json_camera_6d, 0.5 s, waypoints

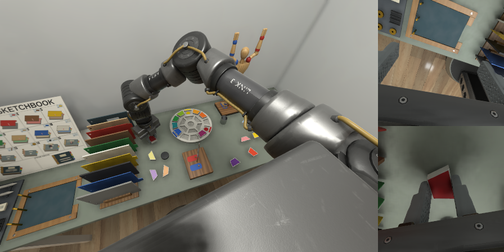R -189 60 704, 0 60 80, 68 -59 44, 29. L -569 110 328, 0 60 80, 91 -34 25, 110. Base. Head -25 53. Camera 638, 0 -60 -80
{"right": {"position": [-0.189, 0.060, 0.704], "rotation": [-0.732, -0.546, 0.407, 0.681, -0.585, 0.439], "gripper": 0.029}, "left": {"position": [-0.569, 0.110, 0.328], "rotation": [-0.421, -0.725, 0.545, 0.907, -0.336, 0.253], "gripper": 0.110}, "base": [0.000, 0.000, 0.000], "head": [-0.434, 0.927]}

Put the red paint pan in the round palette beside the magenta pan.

{"right": {"position": [-0.043, 0.011, 0.704], "rotation": [-0.215, -0.780, 0.588, 0.977, -0.173, 0.128], "gripper": 0.024}, "left": {"position": [-0.569, 0.110, 0.328], "rotation": [-0.421, -0.726, 0.544, 0.907, -0.336, 0.253], "gripper": 0.110}, "base": [0.000, 0.000, 0.000], "head": [-0.433, 0.927]}
